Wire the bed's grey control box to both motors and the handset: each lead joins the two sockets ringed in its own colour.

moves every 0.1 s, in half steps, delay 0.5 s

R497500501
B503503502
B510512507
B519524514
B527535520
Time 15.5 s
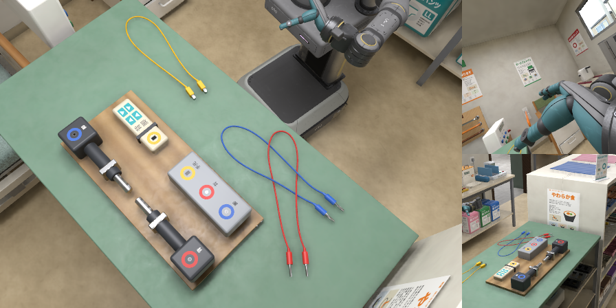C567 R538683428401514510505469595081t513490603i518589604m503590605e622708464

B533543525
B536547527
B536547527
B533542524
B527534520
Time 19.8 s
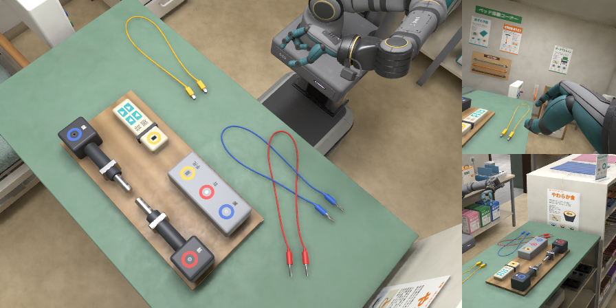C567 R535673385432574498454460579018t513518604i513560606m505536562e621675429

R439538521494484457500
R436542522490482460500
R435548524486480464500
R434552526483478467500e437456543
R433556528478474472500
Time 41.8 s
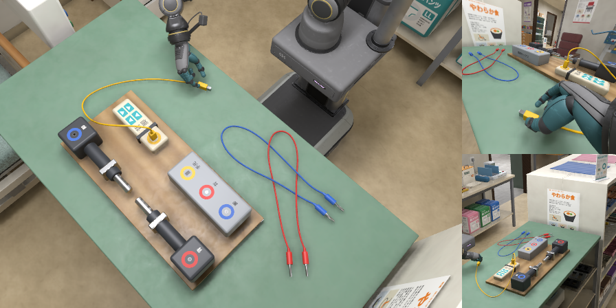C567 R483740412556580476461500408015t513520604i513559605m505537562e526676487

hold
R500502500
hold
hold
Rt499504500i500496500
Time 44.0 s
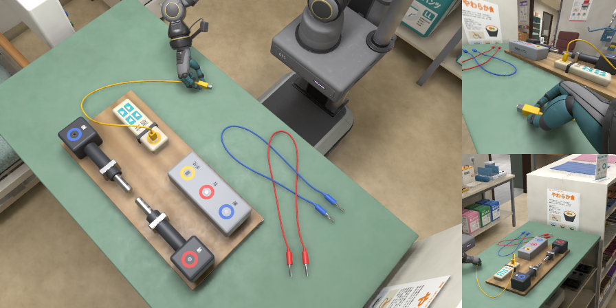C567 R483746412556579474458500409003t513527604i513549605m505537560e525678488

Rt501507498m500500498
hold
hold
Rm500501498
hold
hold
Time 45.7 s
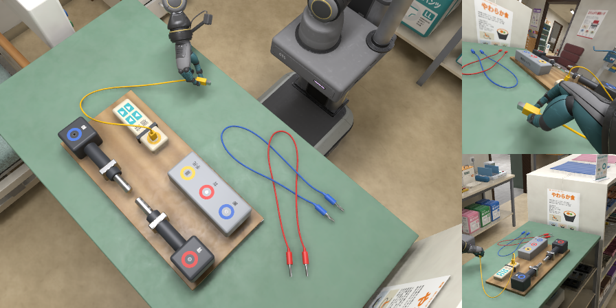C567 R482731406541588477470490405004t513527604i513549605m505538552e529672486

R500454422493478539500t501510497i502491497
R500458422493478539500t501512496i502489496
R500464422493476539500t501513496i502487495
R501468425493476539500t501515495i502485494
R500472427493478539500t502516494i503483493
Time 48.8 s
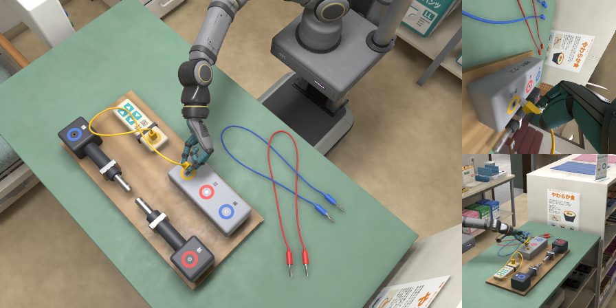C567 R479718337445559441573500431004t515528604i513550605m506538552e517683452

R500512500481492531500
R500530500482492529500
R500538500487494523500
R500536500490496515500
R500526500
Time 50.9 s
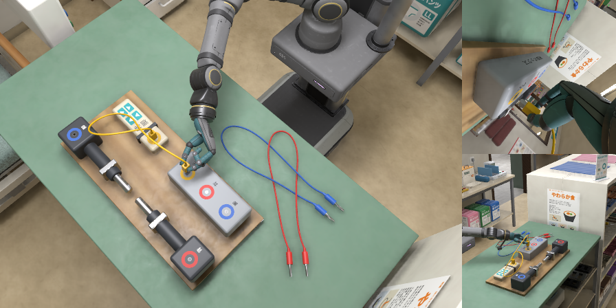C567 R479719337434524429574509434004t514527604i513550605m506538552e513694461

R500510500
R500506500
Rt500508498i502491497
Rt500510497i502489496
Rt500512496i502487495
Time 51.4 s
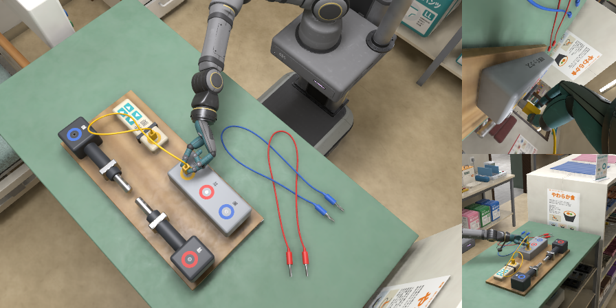C567 R479722337433524430573506432004t513527604i513550605m506538552e512697461

Rt501513496i503485495
Rt502519493i504480492
Rt502520492i504478490
R497504501t502521492
R497508501
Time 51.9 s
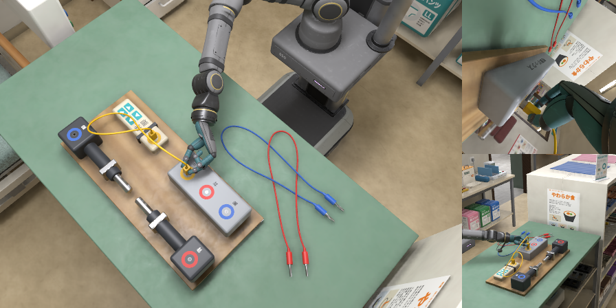C567 R479723336433523429573506432004t513528604i513550605m506538552e512697461

R497512501i504478490
R497514501
R497514501
R496516503
R495520502
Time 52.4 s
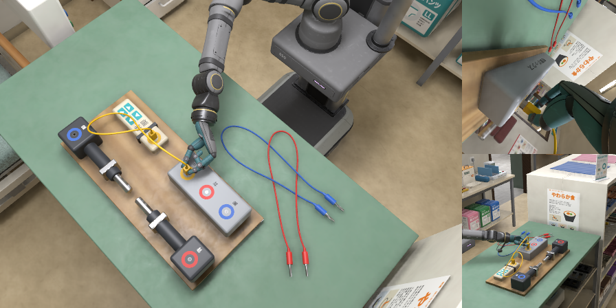C567 R479723336433523429573506432003t513529604i513549605m506538552e512697461

R495522502
R495522502t505520492
R496522500
hold
R496514500
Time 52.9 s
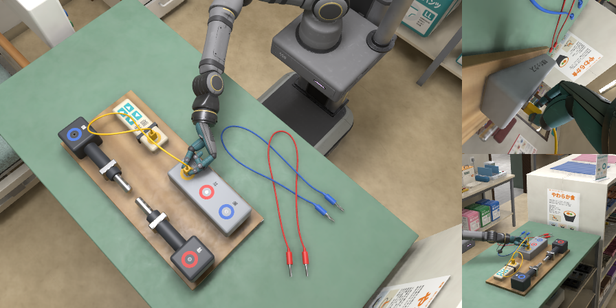C567 R479724337433523429573506432002t511529604i513550605m506538552e512699461

Rt508520492
R496514500
hold
hold
R496506500
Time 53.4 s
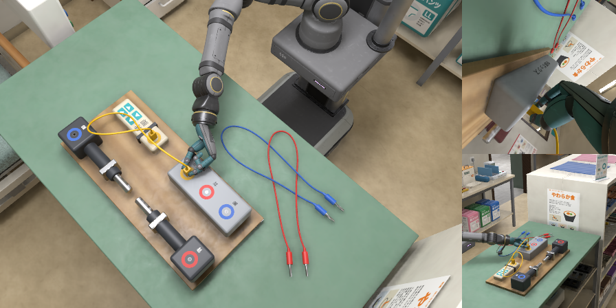C567 R479726337433523429573506432002t510529604i513550606m506538552e511701462

R496498500
R496494500
R496492500
R497494501
hold
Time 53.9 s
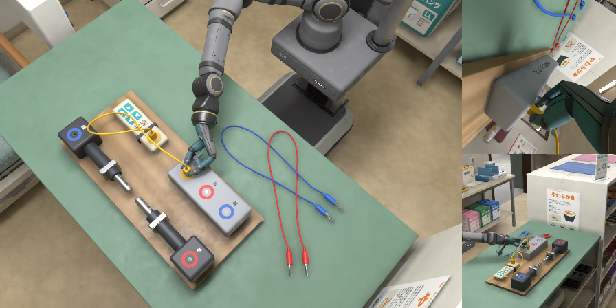C567 R479726337433522429573506432002t510529604i513550606m506538552e511701462

R497496501
hold
hold
R497498501t502510497i501488496
R497500501t499500500i499500500
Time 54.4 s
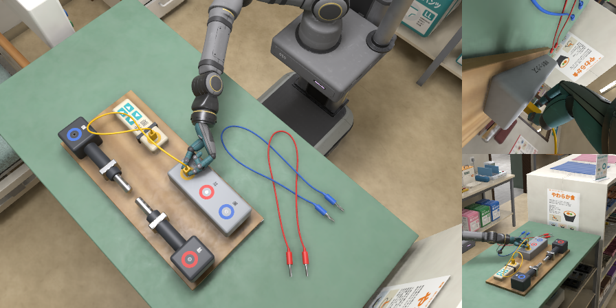C567 R479725337433524429574506433002t514529604i514550606m506538552e512699462

R497502501t500499500i500501500
Rt500499500i500501500
Rt500498500i500501500
Rt500497500i500502500
Rt500493500i500507499m500499504
Ri499507499m500498506
Rt499496500i499504499m500498506
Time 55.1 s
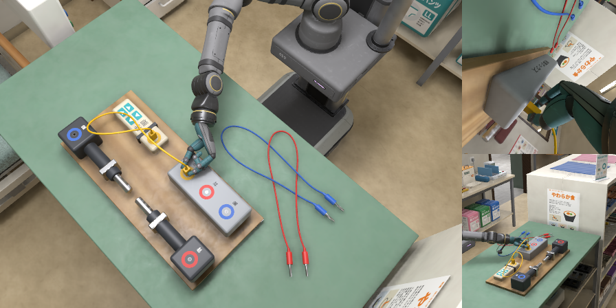C567 R478725337433523429573506432005t514528604i514552606m506538552e512699462

Rt499498500m500500505
R500500500i500499500m500501504
R502496501
R506478505
R513456511m500500501
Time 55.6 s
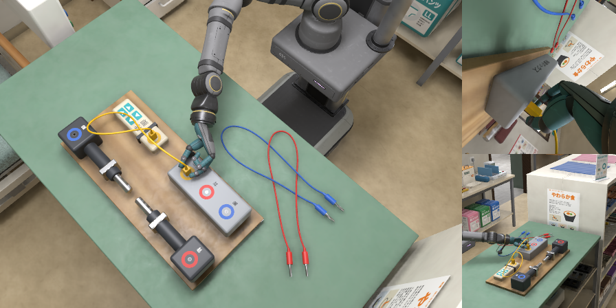C567 R478725337433523430573506432014t513522604i513559605m506536557e512699462

R522428515
R532410517
R544396519
R557392516
R572394512498504495500
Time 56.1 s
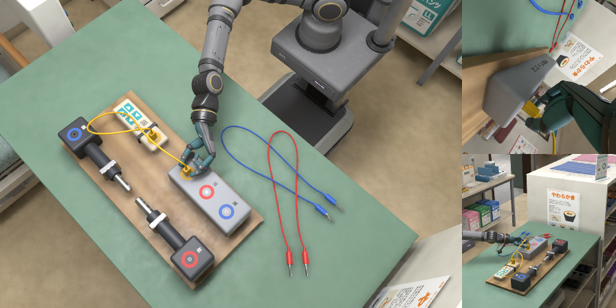C567 R479723337433524430573506432015t513520604i513559605m506537562e512698462

R583402507497508488500
R593418500495516478500
R596434495493522472500
R594450490491524467500
R588464487492526465500
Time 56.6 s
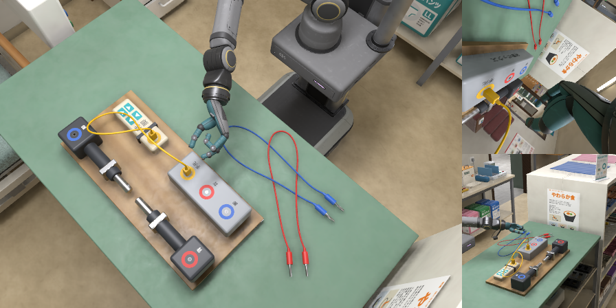C567 R488702341433523430573506432015t513520604i513559605m506537562e518681466

R582478486491524463500
R579488487491524463500e600456473
R573496486491522463500e590470475
R567500486491520463500e586478473
R565504485492520461500e582484473
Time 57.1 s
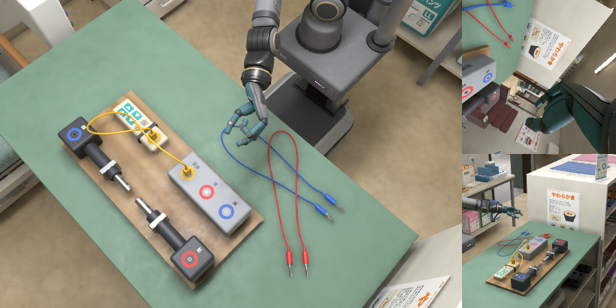C567 R509686341429534438562489423015t513520604i513559605m506537562e539656465

R560506487492518461500e576490477
R555512487493518459500e561496479
R552516485493516459500
R552518485493516459500
R548520488495516460500e551502478
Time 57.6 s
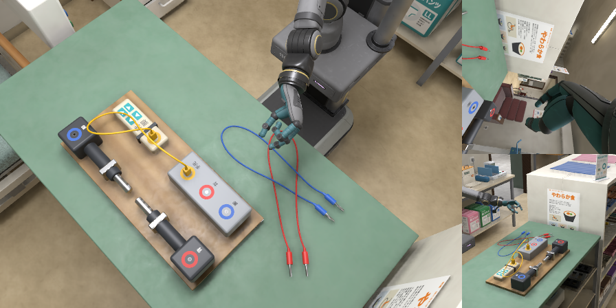C567 R526685338431551448542469415015t513520604i513559605m506537562e561646459

R545522489496516458500e560506476
R544522488496514458500
R539524488496514458500
R537526489498514459500
R535528488498514457500
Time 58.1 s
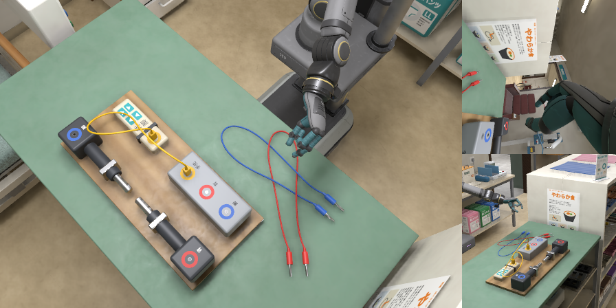C567 R539688335444568453517454413015t513520604i513559605m506537562e575645454

R535530488498514457500
R532534489498514457500
R529536490498514457500
R529536492500514458500
R527538491500514458500
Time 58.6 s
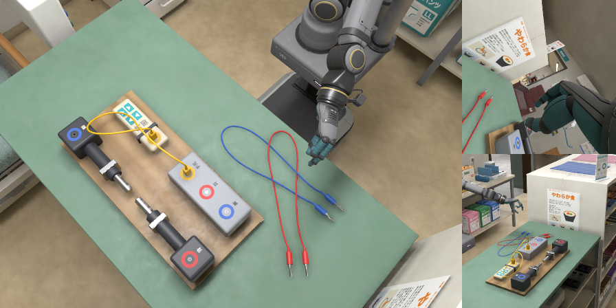C567 R549695332463583457491451413015t513520604i513559605m506537562e590648448

R525542490501514456500
R524544492501512456500
R524546492501512456500e488502483
R521548493500514458500e486500482
R521554493502514459500
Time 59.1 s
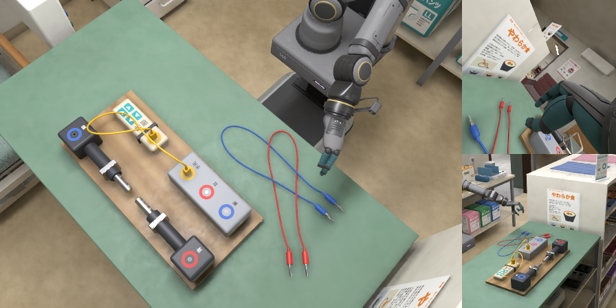C567 R558703330488590459466458416015t513520604i513559605m506537562e605655440

R519558493503514457500
R517564493503514457500
R514566494503514457500
R511570496503512461500
R508568497502510468500e499522466
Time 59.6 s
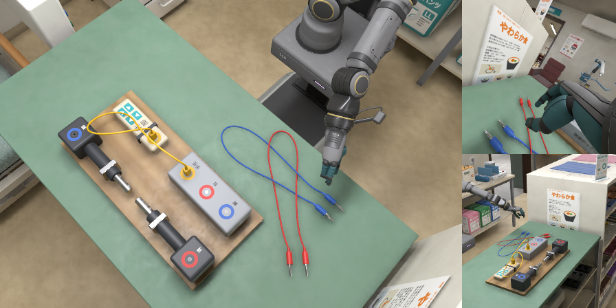C567 R565713328514590459445473421015t513520604i513559605m506537562e605657436

R504562500502506481500
R503554499
R500538500
R499524502
R497510501
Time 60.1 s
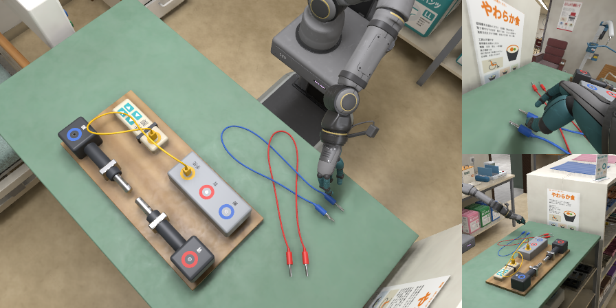C567 R570728326538583459432495427015t513520604i513559605m506537562e602660429

hold
hold
hold
hold
hold
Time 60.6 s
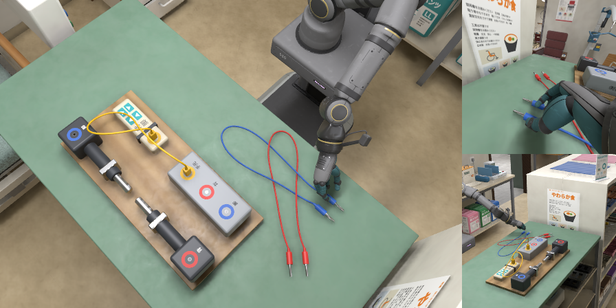C567 R570738326542581459431500428015t513520604i513559605m506537562e604664424

R497498501
R496496503
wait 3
R498506499
R498512499
R498518499
R498522499501498498500
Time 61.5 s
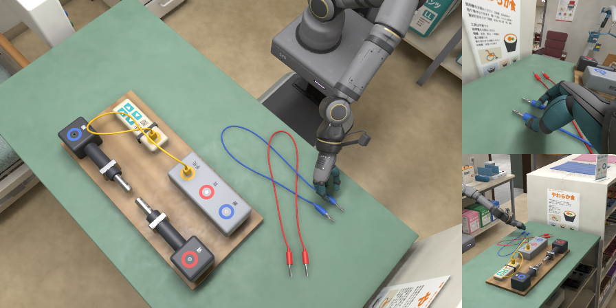C567 R570738326542581459431499428015t513520604i513559605m506537562e604664424

R497524501
R499524502
R499520502
R497516501
R497510501
R498504499
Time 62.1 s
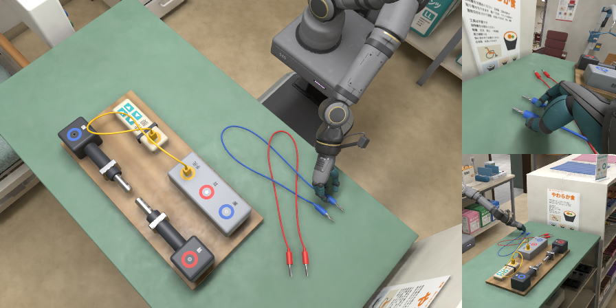C567 R570741326542581459431500428015t513520604i513559605m506537562e604666422

hold
R500500500500498500500
hold
hold
R497500501t500499501
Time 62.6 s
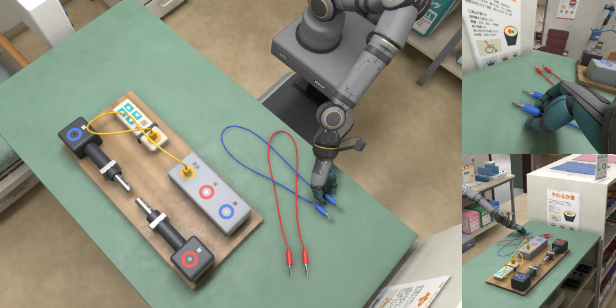C567 R570745326543581460431500427015t513520604i513559605m506537562e605669420

Rt500501500i500498500
Rt500504500i500496500
Rt500505500i500496500
Ri500496500
Rt499504500i500495500
Rt499504500i500495500
Rt499504500i500495500
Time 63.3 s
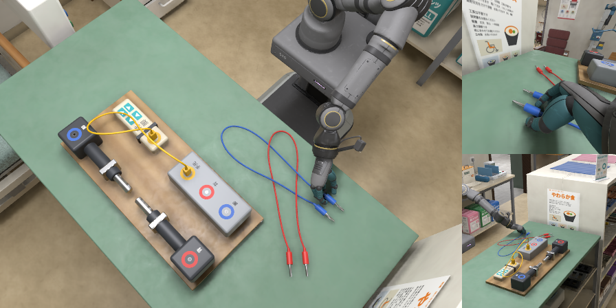C567 R570745326543581460432500427014t513521604i513558605m506537562e605669420

Rt499501500i500499500
Rt500505498i501494498
Rt500511496i502488496m500500497
Rt500513495i502487495
Rt500507498i501493498
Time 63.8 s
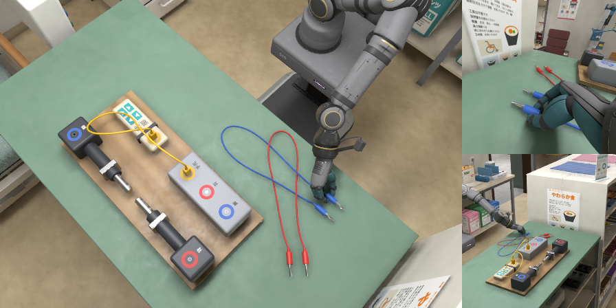C567 R570745326543581460432500427006t514526605i513552606m506537562e605669420

Rt500505498i501494498m500500497
hold
Rm500500497
Rt500506499i500495498m500500497
hold
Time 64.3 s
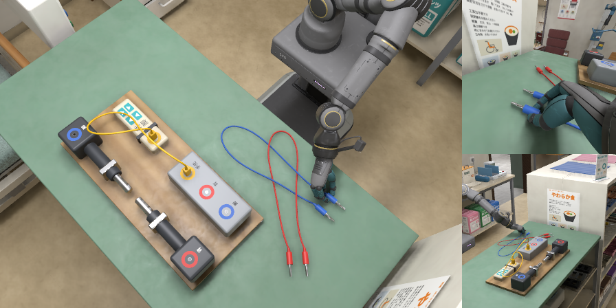C567 R570746326543581460432500427003t514528604i513550605m506537560e605669420

hold
hold
hold
R496480500499496506500
R490458497500492513500
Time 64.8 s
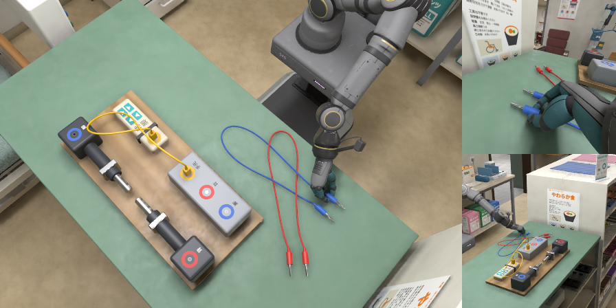C567 R570746326543581460432500427004t513527604i513550605m506537556e605669420

R480432495501488521500
R468420493502486528500e488474521
R456414490504484533500e489482514
R446412487504482538500e492490507
R436416485503484539500e490498497
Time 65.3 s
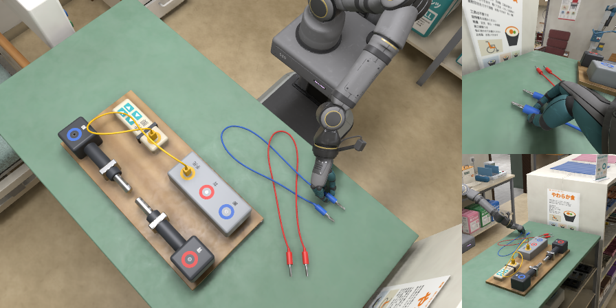C567 R570744326542582461433499426004t513527604i513551605m506537555e605669420

R429420486503484539500e492504489
R426426484505488540500
R426432484507490541500
R424438483510492540500t501507498i501493498
R424444483511494541500t501508498i501492498m500501499
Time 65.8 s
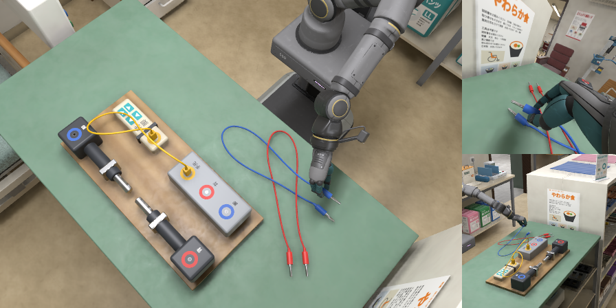C567 R561726324526591467444486418004t513527604i513551605m506537555e602664424

R424450483514494540500t501510497i502490497m500501498
R428458483514496540500t500508498i501492498
R428464483514498540500t500510497i501491497
R430470484517500539500t501511496i502489496
R434476486519500538500t500513496i502488496
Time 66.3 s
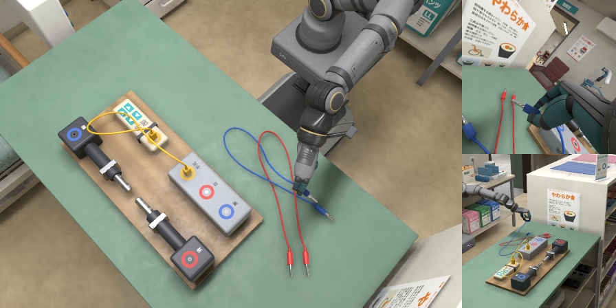C567 R544711320499596473458475413004t514527604i513551605m506537555e600666420

R436480485519500538500t501514495i503487495
R439488484522500537500i502487495
R441494485522502537500
R444504486523502535500
R449512486524502534500
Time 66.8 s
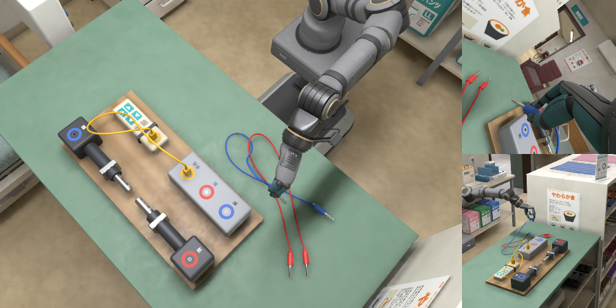C567 R527702316469594485468475409004t514528604i513550605m506538553e594672412

R452522488526502535500
R458534491526502533500t500512496i502488496
R466544492525502532500t500507498i501492498
R477548493523500527500t500505498i501495498
R485548495518500522500i501494498
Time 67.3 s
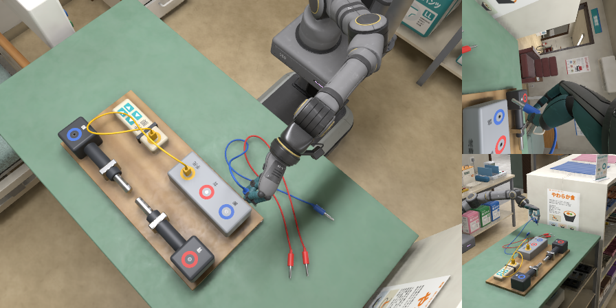C567 R513700313444583501473483405003t514528604i513550605m506538553e585681404

R490544497513500515500m500500501
R494532499508500511500
R497520501
R499508502503500504500
hold
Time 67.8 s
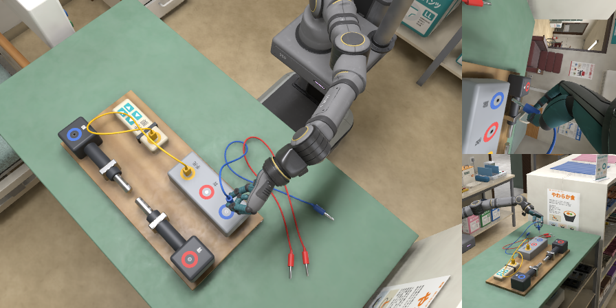C567 R505708311426565517475496403004t514528604i513551605m506538553e577692399

hold
hold
R497500501502500501500
R498504499505500504500
R496506498509500509500
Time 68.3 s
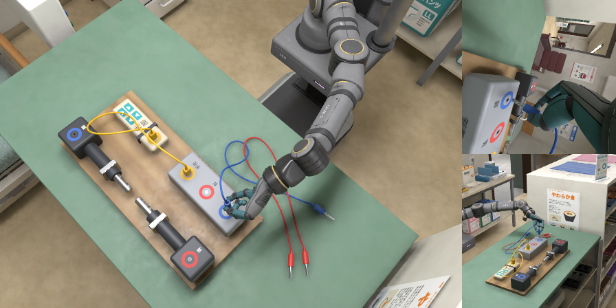C567 R504714311422559520475500403004t514527604i513551605m506538554e577697398

R498508499510500511500
R498508499510500511500
R498508499506500510500
R497508501504500506500
R497510501
R499510502
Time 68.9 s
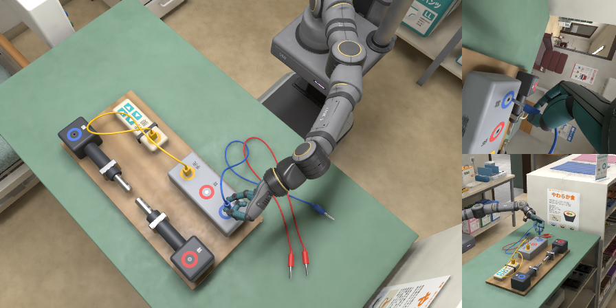C567 R504715311420555522475502403004t514528604i513551605m506538554e576698398

R499512502
R499510502
R499510502
R499508502
Rt499505499
